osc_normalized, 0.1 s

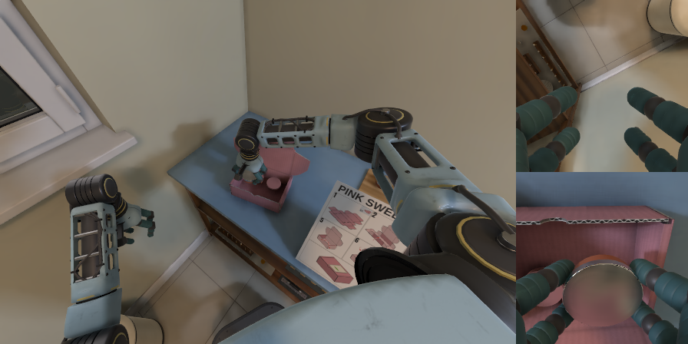R 540 -203 112, 15 -4 -99, 76 65 9, 40, tips 18 -28 131, 19 28 131, -19 29 131, -19 -27 131. L 492 186 103, 1 1 -100, 3 100 1, 37, tips 19 27 131, 19 -27 131, -19 -26 131, -19 27 131. Base. Head -26 50. Camera 123 -34 675, 57 -28 -77, -44 -90 0

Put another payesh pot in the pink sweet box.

[0.000, -0.002, -0.056, 0.000, 0.000, 0.000, 0.55, 0.000, 0.000, 0.000, 0.000, 0.000, 0.000, 0.000, 0.000, 0.000, 0.000, 0.000, 0.000, 0.000, 0.000, 0.000, 0.000, 0.000, 0.000, 0.33, 0.000, 0.000, 0.000, 0.000, 0.000, 0.000, 0.000, 0.000, 0.000, 0.000, 0.000, 0.000, 0.000, 0.000, 0.000, 0.000, 0.000]
